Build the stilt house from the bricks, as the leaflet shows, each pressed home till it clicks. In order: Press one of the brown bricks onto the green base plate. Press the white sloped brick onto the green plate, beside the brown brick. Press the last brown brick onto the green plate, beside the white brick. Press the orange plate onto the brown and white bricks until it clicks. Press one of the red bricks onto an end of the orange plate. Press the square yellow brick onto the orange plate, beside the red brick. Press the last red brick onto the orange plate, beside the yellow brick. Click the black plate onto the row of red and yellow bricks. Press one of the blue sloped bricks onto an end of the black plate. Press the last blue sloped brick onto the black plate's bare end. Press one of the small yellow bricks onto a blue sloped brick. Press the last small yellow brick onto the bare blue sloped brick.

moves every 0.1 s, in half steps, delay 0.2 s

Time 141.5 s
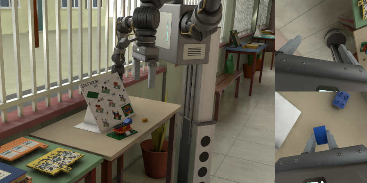C515 R477668822500600501461499592030e483536816 L509568527500600500461500592110e566473529

R584484553500540500500
R587486545500540500500
R591486533500538500500
R590486503500538500500
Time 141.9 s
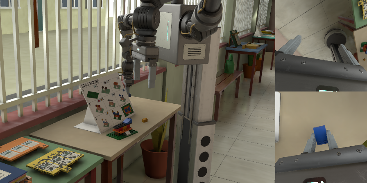C515 R492664831500600500485500599030e485533817 L509568527500600500461500592110e566473529

R581484472500538500500
R562484439500538500500
R537484416500538500500
R520486404500538500500
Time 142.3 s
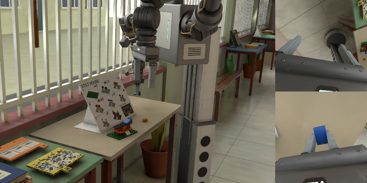C515 R509661830500600500513500599030e487534818 L509567527500600500461500592110e566473529

R508490402499538498500
R503492400499538498500
R499492401500538500500
R495492401500538500500
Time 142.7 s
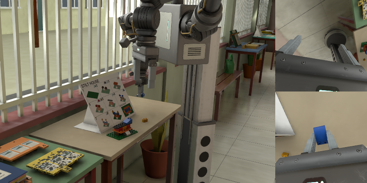C515 R513659810500600500540500592030e487532818 L509568527500600500461500592110e566473529

R492492400498538501500
R490492400498538501500
R488494401500540500500
R486494402500540500500
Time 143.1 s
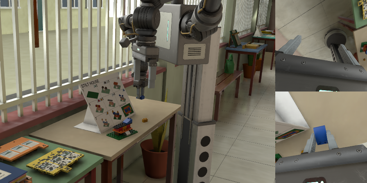C515 R512657789500600500564500577030e486534817 L509568527500600500461500592110e566473529

R485494403500538500500e493546488
R485494403500538500500
R481496400500538500500
R483496403499538498500
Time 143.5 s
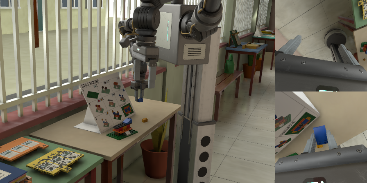C515 R509656769500600500583500556030e486542816 L509568527500600500461500592110e566473529

R481496409499536498500
R481498421500534500500
R483498431500528500500
R485500437500526500500e412570400
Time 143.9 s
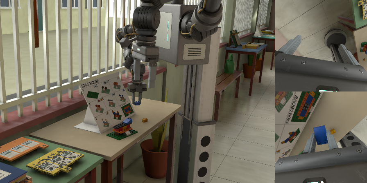C515 R505655748500600500595500532030e482556810 L509567527500600500461500592110e566473529

R482500440502526499500e384562368
R479502442502526499500e372546338
R477502442504526499500e377526323
R473502433504530499500e387508306
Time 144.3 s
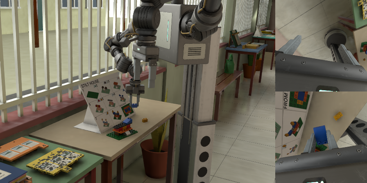C515 R502654734499600498599501513030e465570791 L509567527500600500461500592110e566473529

R469502422504536499500e412496309
R466502415504540499500
R466502410502540499500
R466504410502540499500
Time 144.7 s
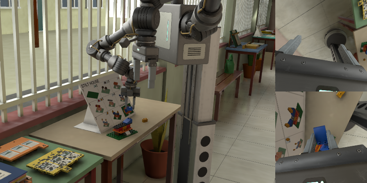C515 R495654719500600499600500491030e443573754 L509568527500600500461500592110e566473529

R465506408500540500500
R465508408500540500500
R465512408500540500500
R470518419499536498500
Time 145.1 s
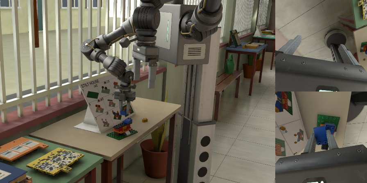C515 R487655697500600500591501460030e437569728 L509568527500600500461500592110e566473529

R475524432497530499500
R483526457498522501500
R490524474498516501500
R496518489500510500500
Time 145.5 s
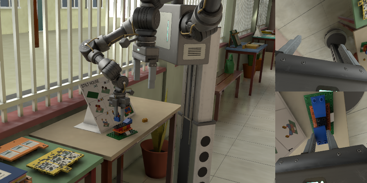C515 R482659684500600500581500442030e438570722 L509568526500600500461500592110e566473529

R499510496500506500500
R500506500
R500502500
hold
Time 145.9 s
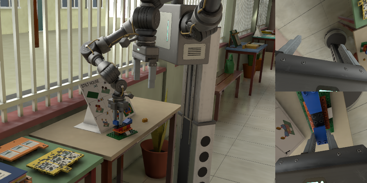C515 R481663682500600500577500436030e439572721 L509568527500600500461500592110e566473529

hold
R501504502
R503510501500498500500
R503512501e502502499
R500508500
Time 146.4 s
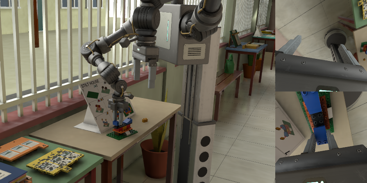C515 R481664682500600500577500437030e439573722 L509568527500600500461500592110e566473529

R497506499
R500506500
R500508500
R501512502
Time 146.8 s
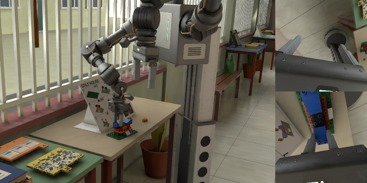C515 R481665681500600500578500437030e440573721 L509568527500600500461500592110e566473529

R501518502
R501522502
R501520502
R501518502
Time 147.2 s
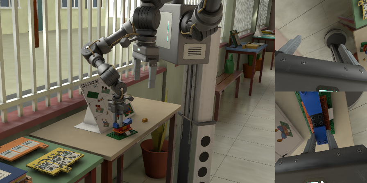C515 R481666681500600500578500437030e440573722 L509568527500600500461500592110e566473529

R501512502
R501504502
R501502502
hold
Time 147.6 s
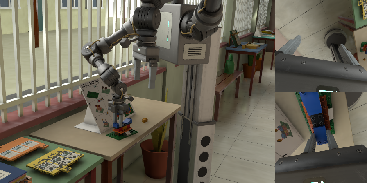C515 R481666681500600500578500437030e440574722 L509568527500600500461500592110e566473529

hold
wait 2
R500502500500500500516
hold
hold
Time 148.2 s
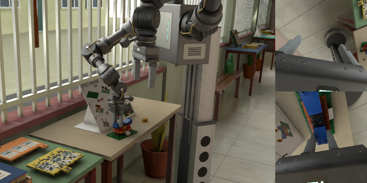C515 R481666682500600500578500437030e440574722 L509568527500600500461500592110e566473529

hold
hold
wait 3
R500476500
R502452506500502500492
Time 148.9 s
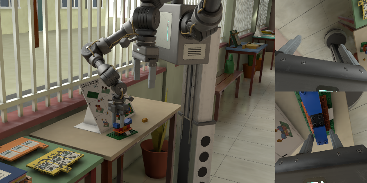C515 R481666682500600500578500437046e440574722 L509568527500600500461500592110e566473529

R508442536500504500500
R517450569500508500500e479466528
R523472594500510500500e484478552
R527494605500510500500e499500578
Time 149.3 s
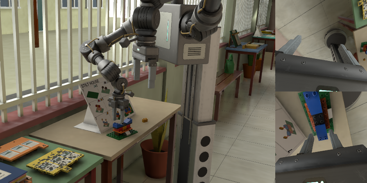C515 R482657686500600500576500435038e437568725 L509568526500600500461500592110e566473529

R535506609500510500500
R539510603500508500500
R555516594502508499500
R568520585502510499500
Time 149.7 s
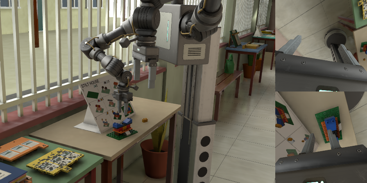C515 R489656707500600499571500430038e439570743 L509567527500600500461500592110e566473529

R576520577500510500500
R578518572499510498500
R565516560500508500500
R546512544498506501500
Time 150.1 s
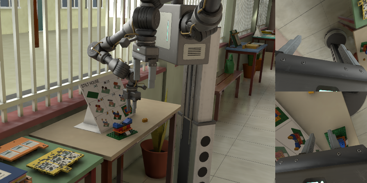C515 R500659723500600500567500426038e447576757 L509568527500600500461500592110e566473529

R535510533498504501500
R531508529498504501500e612474628
R531514529498504501500e621480609
R527522534498504501500e620488583
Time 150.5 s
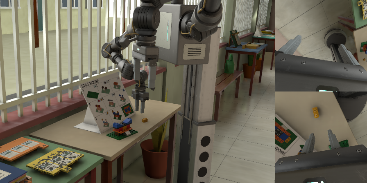C515 R512662734500600501563500422038e465577785 L509567527500600500461500592110e566473529

R525530535
R513534523497502503500
R505532507
R499520498
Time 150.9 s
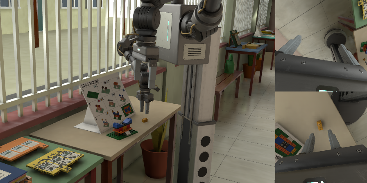C515 R519666741501600501561500421038e487575801 L509567527500600500461500592110e566473529

hold
hold
hold
R503516501
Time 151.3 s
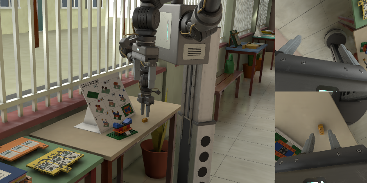C515 R520671742500600500561500421038e490577801 L509568527500600500461500592110e566473529

R503532501
R500540500
R499536498
R500526500
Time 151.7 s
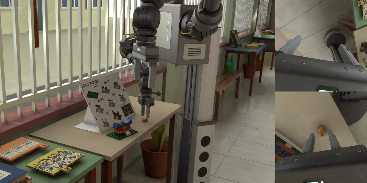C515 R520675743500600500561500421038e490579800 L509568527500600500461500592110e566473529

R500516500
R500508500
hold
R500500500
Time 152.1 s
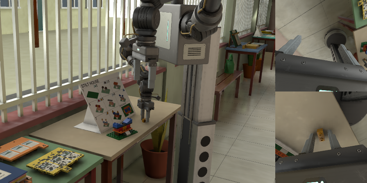C515 R520680742500600500561500421038e490581799 L509568527500600500461500592110e566473529

R500500500500500500462
hold
hold
hold
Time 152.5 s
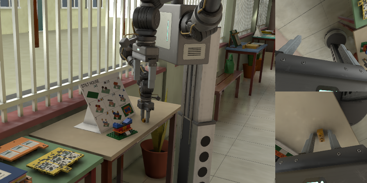C515 R520680742500600500561500421034e490581798 L509568527500600500461500592110e566473529

hold
hold
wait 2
R500480500500494500500
R499458498500486500500
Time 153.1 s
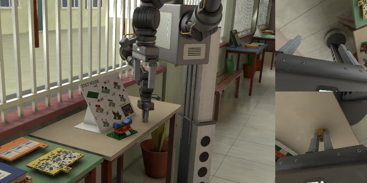C515 R520680742500600500561500421014e490581798 L509568527500600500461500592110e566473529

R495444493500474500500
R492440486500466500500
R487440477500462500500
R481448469500462500500e455490486
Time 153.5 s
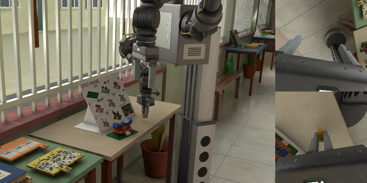C515 R519671741500600500571500429014e489578800 L509568527500600500461500592110e566473529

R481466469500470500500e437500467
R488480470499478498500e425508448
R492486475501482497500e412510432
R495488476501484497500e386528378
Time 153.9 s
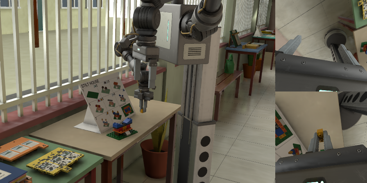C515 R516662735500600499586500448014e481576798 L509568527500600500461500592110e566473529

R489490478501482497500e369532318
R473492481504476500500e357530262
R452494483506472504500e378512256
R446498474506468504500e420498297
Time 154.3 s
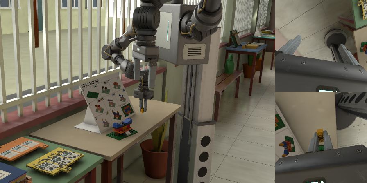C515 R516659729502600497591497458014e463580780 L509567527500600500461500592110e566473529

R456500461505466502500e454490354
R464498452503464501500e469482396
R463494446503462501500e473476422
R463494446502460499500e480470445
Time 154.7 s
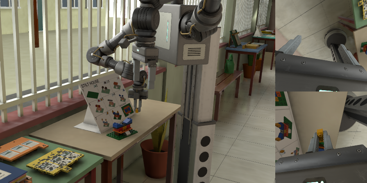C515 R506658720500600500599500485014e444579736 L509568526500600500461500592110e566473529

R464492441500460500500
R464492441500462500500
R463492440500462500500
R464492443500460500500
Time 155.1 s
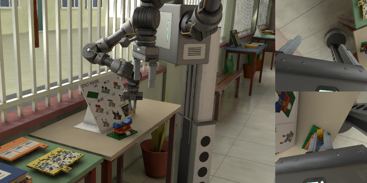C515 R499656710500600500600500510014e440575728 L509568527500600500461500592110e566473529

R462492444500460500500
R464492443500460500500
R462492442498460501500
R462494444498462501500
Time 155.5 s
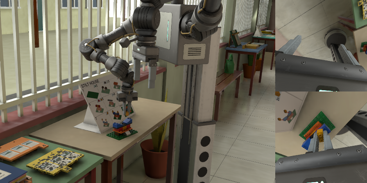C515 R490655696500600501591500541014e436567720 L509567527500600500461500592110e566473529

R464496443500462500500
R465500445500462500500
R470506452500466500500e496484478
R476512462500472500500e498490484
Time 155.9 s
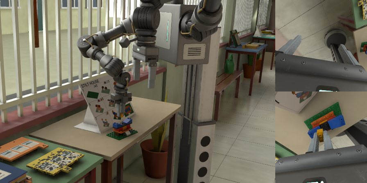C515 R483654686500600500578500562014e435563717 L509568527500600500461500592110e566473529

R484514476500480500500e501498491
R491514489500486500500e502504499
R499512496500492500500e501506502
R500508500500496500500e501504502
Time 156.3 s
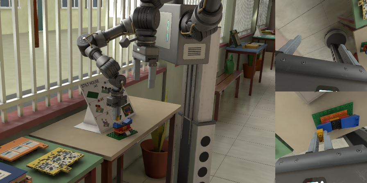C515 R479657679500600500565500576014e435561713 L509568527500600500461500592110e566473529

Re499502503
hold
hold
hold
R500506500
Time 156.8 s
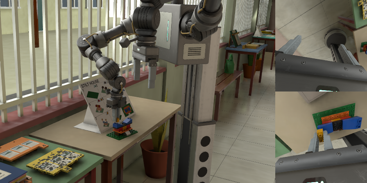C515 R479658679500600500563500577014e435562713 L509568527500600500461500592110e566473529

R499510503
R501510502
R500508500
R500506500
R500506500
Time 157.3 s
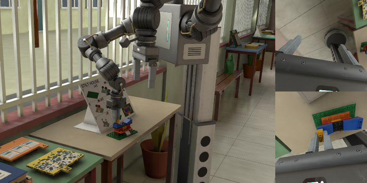C515 R479659679500600500564500577014e435563713 L509568527500600500461500592110e566473529

R500510500
R500512500
R501516502
R501518502
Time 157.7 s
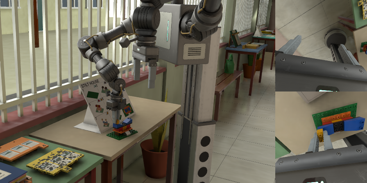C515 R479661679500600501564500577014e436564714 L509568527500600500461500592110e566473529

R501520502
R501518502
R501510502
R501504502
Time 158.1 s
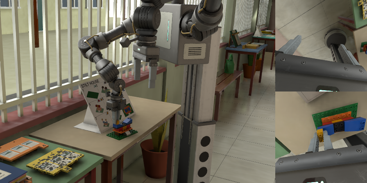C515 R479661679500600500563500577014e436564715 L509567527500600500461500592110e566473529

R501502502
hold
hold
hold
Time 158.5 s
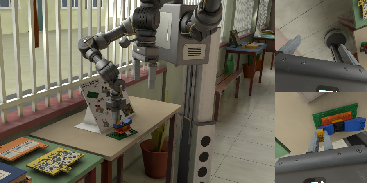C515 R479661679500600500564500577014e436565714 L509568527500600500461500592110e566473529

hold
R498502501500500500516
hold
hold
hold
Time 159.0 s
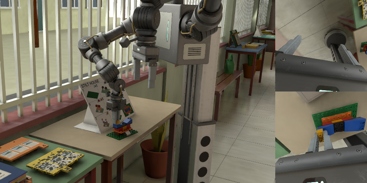C515 R479661679500600500563500577014e436564714 L509568527500600500461500592110e566473529

hold
hold
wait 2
R500474500
R499448503500500500508
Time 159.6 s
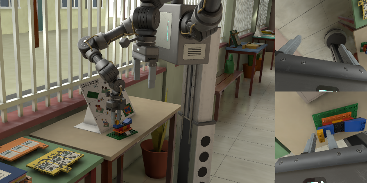C515 R478661679500600500564500577030e436565715 L509568527500600500461500592110e566473529

R486424519500504500500e473438502
R472414537500508500500
R458412551500510500500
R452418558502510499500
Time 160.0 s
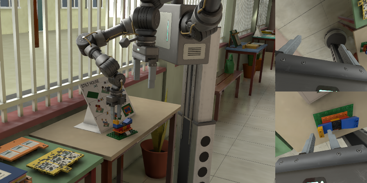C515 R477652680500600500564500576038e433558714 L509568527500600500461500592110e566473529

R447422562502510499500
R448424564500510500500
R448426564500512500500
R446426565500512500500
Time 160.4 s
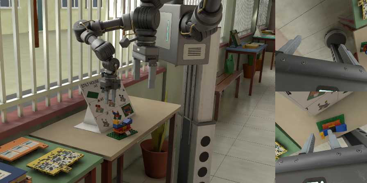C515 R466632693500600500570500571038e426537734 L509568527500600500461500592110e566473529

R445430567502510499500
R445432572502510499500e528430614
R444438574500510500500e540440615
R443444577500510500500e550454618
